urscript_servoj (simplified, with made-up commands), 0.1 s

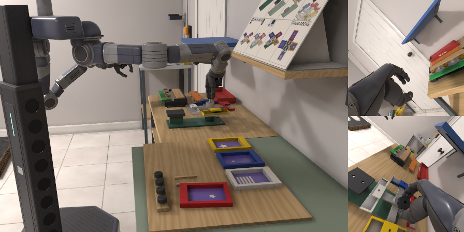R joints 71 90 -92 48 127 -78 -76, 508 -508 136, 0 0 -100, 67 75 0, 31, tips 15 23 124, 23 69 125, 6 69 125, -10 43 56, -22 42 51. L joints 44 20 -57 114 12 -48 1, 562 117 162, 63 -11 -77, -72 30 -63, 27, tips 15 -26 124, 24 -68 125, 6 -68 125, -10 -40 66, -22 -39 60. Torso joints 534. Base. Camera -716 -1370 517, 71 63 -31, 66 -75 -2
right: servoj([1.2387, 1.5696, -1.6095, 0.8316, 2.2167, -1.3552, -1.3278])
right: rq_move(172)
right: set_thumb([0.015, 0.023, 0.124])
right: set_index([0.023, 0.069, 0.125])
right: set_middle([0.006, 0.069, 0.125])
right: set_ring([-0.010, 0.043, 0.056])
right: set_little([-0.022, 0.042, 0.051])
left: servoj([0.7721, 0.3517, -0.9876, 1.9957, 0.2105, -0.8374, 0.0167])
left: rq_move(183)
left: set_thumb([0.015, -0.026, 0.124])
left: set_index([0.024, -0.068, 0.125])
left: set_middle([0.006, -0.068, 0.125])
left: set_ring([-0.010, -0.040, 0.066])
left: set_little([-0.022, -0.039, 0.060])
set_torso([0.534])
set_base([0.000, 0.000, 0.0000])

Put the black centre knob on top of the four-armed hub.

right: servoj([1.2390, 1.5696, -1.6096, 0.8328, 2.2162, -1.3532, -1.3278])
right: rq_move(211)
right: set_thumb([0.015, 0.035, 0.121])
right: set_index([0.022, 0.061, 0.123])
right: set_middle([0.006, 0.065, 0.124])
right: set_ring([-0.011, 0.042, 0.056])
left: rq_move(184)
left: set_little([-0.021, -0.039, 0.060])
set_base([0.000, 0.000, 0.0002])
